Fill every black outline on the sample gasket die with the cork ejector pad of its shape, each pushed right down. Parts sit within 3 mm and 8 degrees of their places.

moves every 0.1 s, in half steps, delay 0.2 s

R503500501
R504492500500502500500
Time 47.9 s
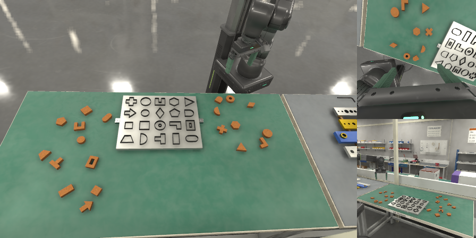C553 R576645425500600500412500452110e625560500

R509482500500506500500
R521458502498514501500
R537432503497524499500
R546410503497532499500
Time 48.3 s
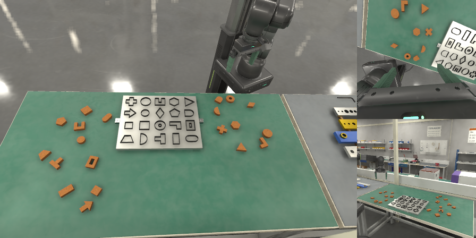C553 R577643425500600500411500454110e626560500

R549402502497534499500
R549402502497536499500
R550406504497536499500
R550420504497536499500
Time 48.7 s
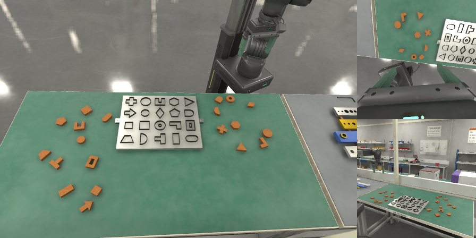C553 R587623426500600498403499477110e629560509

R551438501497536499500
R551460501497536499500
R549480502497536499500
R549492502497536499500
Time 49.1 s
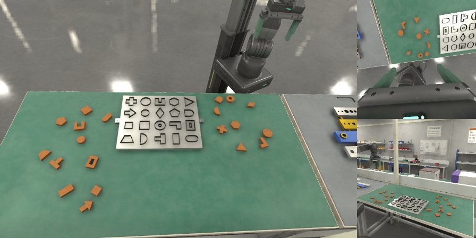C553 R598607426499600495400499504110e629561515

R549498502497534499500
R547500503496534500500
R547500501496534502500
R542500501498530501500
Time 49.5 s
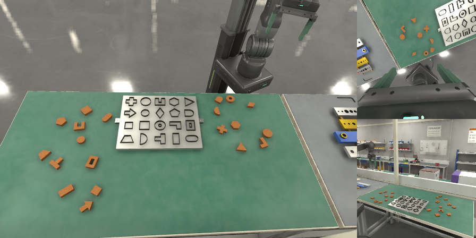C553 R608606427498600494405500530110e628561519

R534502502500526500500
R522500501499518498500
R513500500497510499500
R506500499
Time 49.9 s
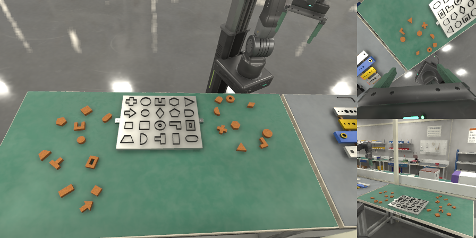C553 R616606427495600493413499550110e625562522

R503500501
hold
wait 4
B499498499
B494492495
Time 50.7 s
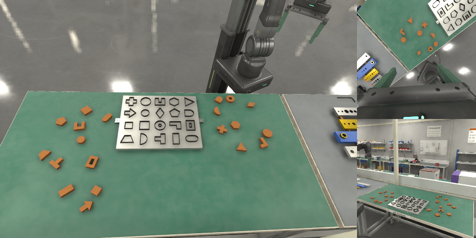C553 R617606427495600492415500552110e625562523

B488483490
B481474484
B475466479
B470459475
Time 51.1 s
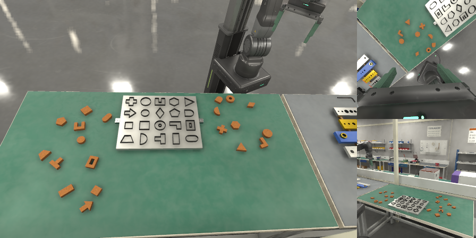C553 R610606428495600492416500554110e621562523

B466453472
B463449469
B460447467
B459446466
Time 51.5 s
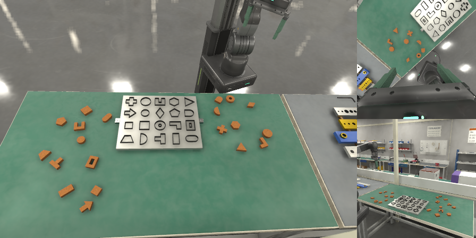C553 R581606432495600493420500560110e600562526

B460447466
B462449468
B464452470
B467456473
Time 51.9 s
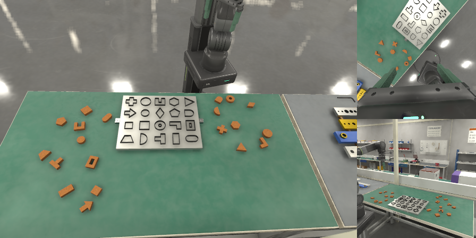C553 R543606441494600493427500568110e573562532

B472462476
B478469481
B484477486
B490486491
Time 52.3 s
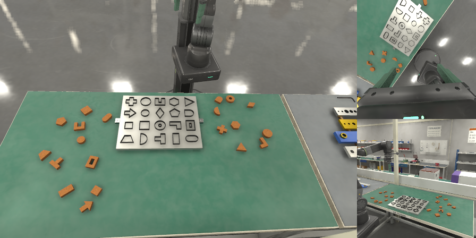C553 R515606451494600494432500574110e551562540

B497494496
B505493497
B513484493
B522472487
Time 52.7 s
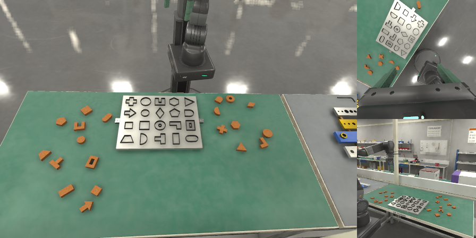C553 R507606454493600494434500575110e543562543

B529462482
R496502495502500499500 B534455479
B536452477
B537451477
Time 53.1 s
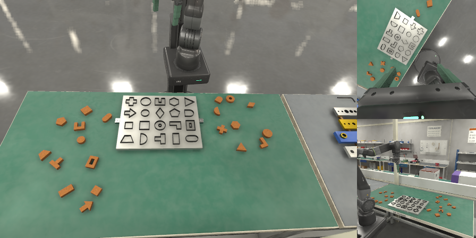C553 R494606443493600494437500578110e535562532

B535453477
B532458479
B527465483
B520474488
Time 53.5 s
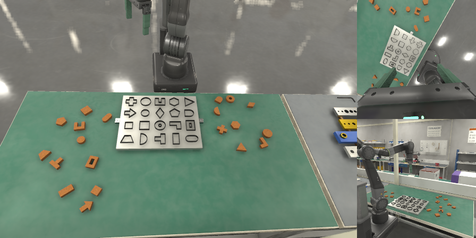C553 R469606427493600495443500582110e516562513

B512485493
hold
hold
hold
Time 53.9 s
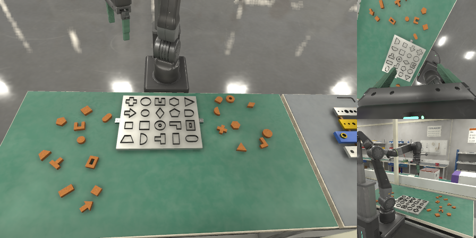C553 R457606419493600496445500584110e505562503

hold
hold
hold
hold
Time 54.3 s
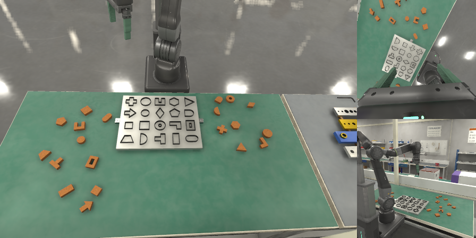C553 R458606420493600495445500584110e506562503

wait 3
R496506495500500500460
R489514490500498500460
R474530477500496500460
R460544465502494499500
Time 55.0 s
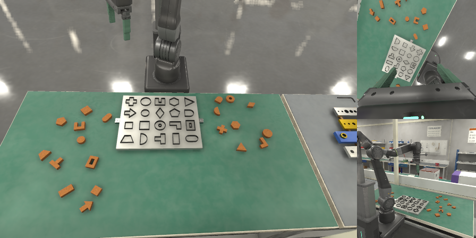C553 R458606420493600495445500584110e506562502

R447558456502492499460
R440566450501492497469
R437570449499492498500
R437570448500492500500
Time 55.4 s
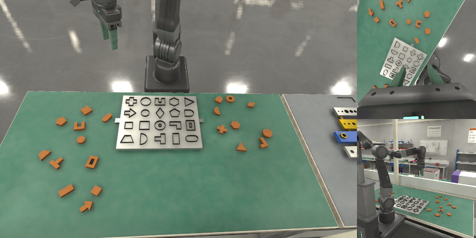C553 R450615413494600496442500581057e503560493

R439568449500490500500
R439568449500490500500
R437568449500492500500
R437568449502492499500
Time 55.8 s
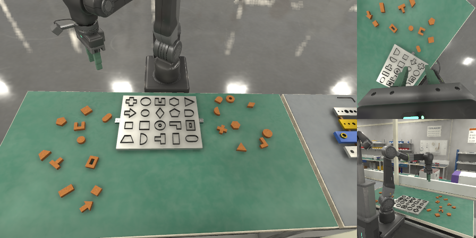C553 R434632400496600496436500577044e495561476

R439568449502490499500
R439568449500490500500
R439568449500492500500
R438568451500492500500
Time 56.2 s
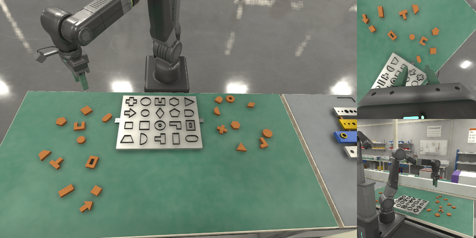C553 R420647389497600497431500572044e484565459

R438568451500492500500
R440566450500490500500
R439566449500490500500
R440568450500492500500
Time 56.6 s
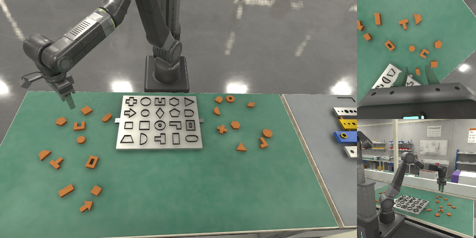C553 R407662378498600498426500567044e472573443

R440568450502492499500
R440566450502492499500
R438566451500490500500
R439566453500490500500
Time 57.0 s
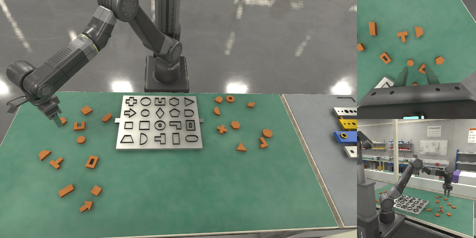C553 R395675368499600499422500563044e459586429

R445560457500492500500
R451554461500494500500
R462542469500494500500
R472532478
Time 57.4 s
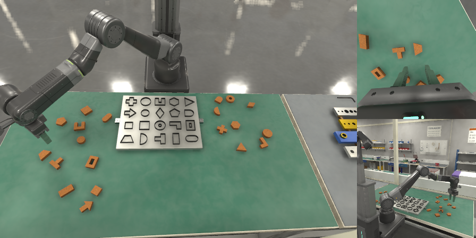C553 R380691356500600500418500557044e448603417

R483516486498498501500
R492506493
R499500498
hold
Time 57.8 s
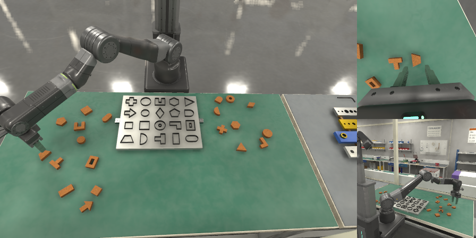C553 R375697352501600500417500555044e442615411

hold
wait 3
R504496505
hold
hold
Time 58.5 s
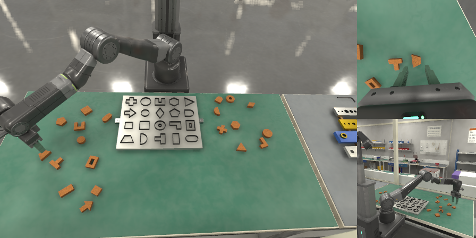C553 R375698351500600500416500555044e442616411

hold
R501502502
R501508502501498502500
R500520500
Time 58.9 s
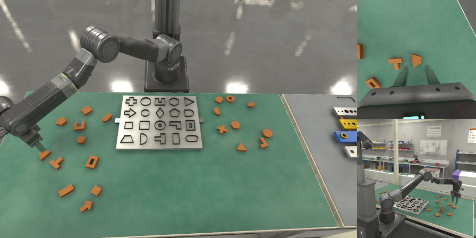C553 R375698352500600500416500555044e442615411

R502530499500498500500
R500538500
R501538502
R502534504
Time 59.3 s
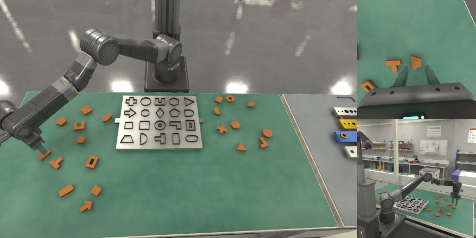C553 R375703351500600500416500554044e441617410

R501526502
R501514502
R503506501
hold
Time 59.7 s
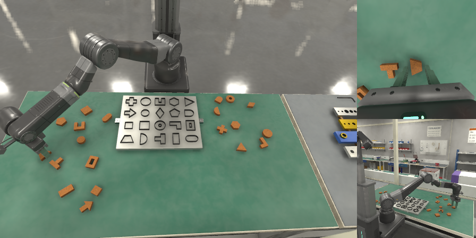C553 R374710351500600500416500554044e440620409

hold
R501496502500500500460
R501496502500500500460
R501498502500500500460
R501498502500500500460
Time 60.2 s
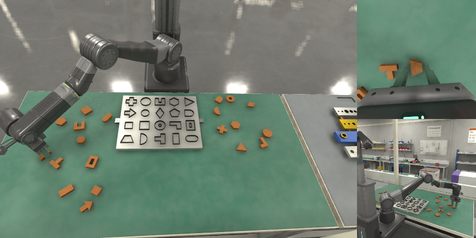C553 R375711351500600500416500554044e440621409

R502498504500500500490
R503498503500500500490
R503498501500500500490
hold
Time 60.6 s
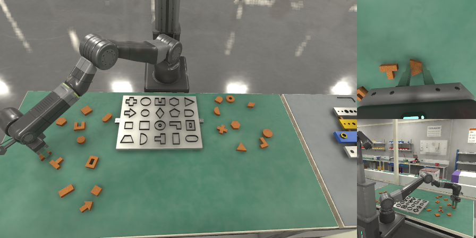C553 R374711351500600500416500554029e440621409

hold
R502498504
hold
hold
hold
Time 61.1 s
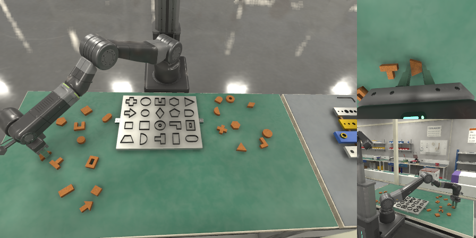C553 R374711351500600500416500554029e440621409

R503486501
R508472503500502500500
R528454509498508501500
R553444515500516500500
R580450521500526500500
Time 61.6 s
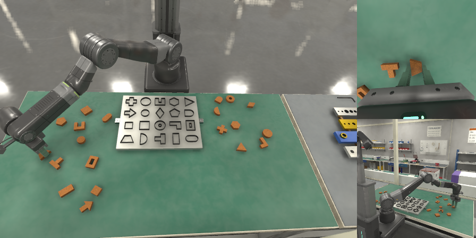C553 R375708351500600501416500554029e441619409

R599468523500532500500
R609484527500534500500
R609494527502534499500
R609498527502534499500
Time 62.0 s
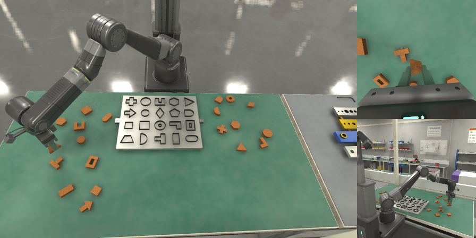C553 R390699355500600500427500568029e451603415

R609498527500534500500
R610496529500536500500
R610496529500536500500
R609498527500534500500
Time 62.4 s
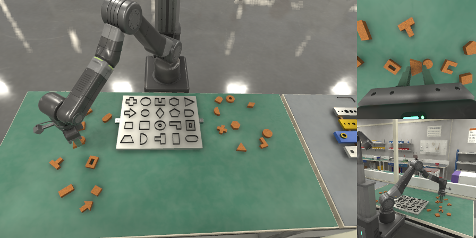C553 R414699361500600500446499584029e465590420

R607498528499534498500
R605498527499534498500
R602500526500534500500
R590502523500530500500
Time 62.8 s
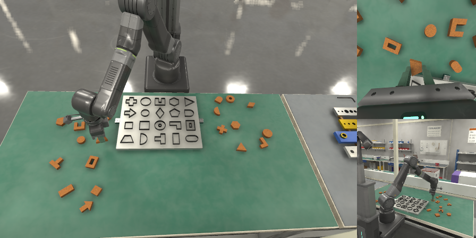C553 R434698366499600500467500594029e477581426

R572504518500522500500
R545502512499514498500
R526502508501508497500
hold
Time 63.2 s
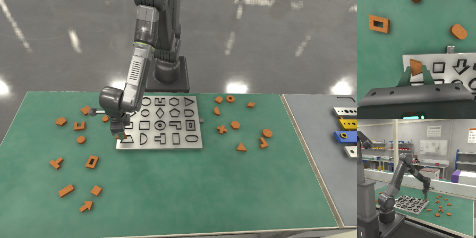C553 R456699371499600500491500600029e487576430

hold
hold
hold
hold
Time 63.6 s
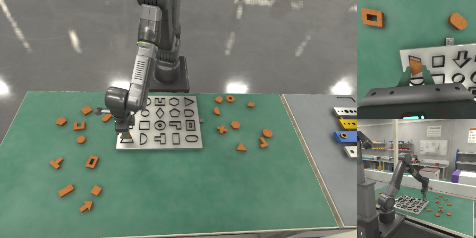C553 R459700372500600501495499600029e488576431

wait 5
R500502500
R502506499
R504514498
R504520498
R503522501
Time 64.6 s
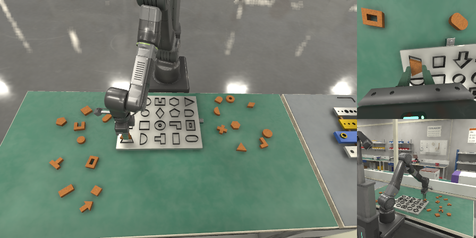C553 R459700371500600501495499600029e488576430

R501518502
R501510502498500501500
R501508502498500501510
R501508502500500500507
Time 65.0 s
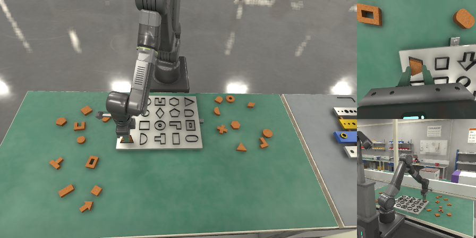C553 R459704371500600501495499600029e488578427

hold
hold
hold
hold
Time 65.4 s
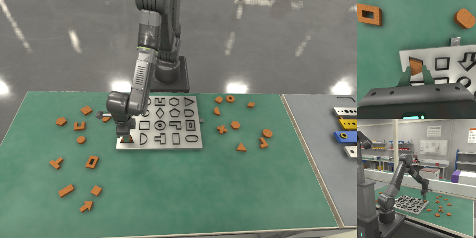C553 R459705371500600500495500600029e488578427

R502496504
R502488504
R501482502
R498482501
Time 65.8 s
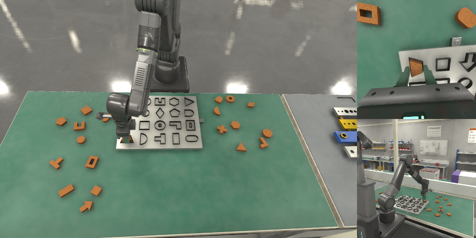C553 R459706371500600500495500600036e488579426

R497488499
R497494499
hold
hold
